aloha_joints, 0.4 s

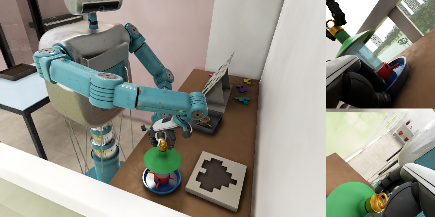R joints 96 14 -106 49 120 -111 -151, 493 -176 201, 0 2 -100, -100 -10 0, 40, tips 15 19 124, 23 74 125, 7 75 126. L joints 45 15 -83 82 -8 -17 56, 452 -112 22, 28 -41 -87, -49 72 -50, 0, tips 15 -41 124, 21 -55 126, 4 -57 125. Torso joints 351. Base. Camera 767 -711 757, -38 74 -55, 88 47 3
[0.790, 0.270, -1.456, 1.435, -0.146, -0.288, 0.971, 0.00, 0.015, -0.041, 0.124, 0.021, -0.055, 0.126, 0.004, -0.057, 0.125, 1.674, 0.237, -1.847, 0.849, 2.089, -1.934, -2.628, 0.42, 0.015, 0.019, 0.124, 0.023, 0.074, 0.125, 0.007, 0.075, 0.126, 0.351, 0.000, 0.000, 0.000]

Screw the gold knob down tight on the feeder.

[0.790, 0.270, -1.457, 1.436, -0.146, -0.289, 0.970, 0.00, 0.017, -0.062, 0.115, 0.020, -0.040, 0.119, 0.004, -0.049, 0.122, 1.698, 0.201, -1.874, 0.934, 1.939, -1.976, -2.874, 0.11, 0.016, 0.034, 0.122, 0.023, 0.067, 0.125, 0.006, 0.065, 0.125, 0.351, 0.000, 0.000, 0.000]
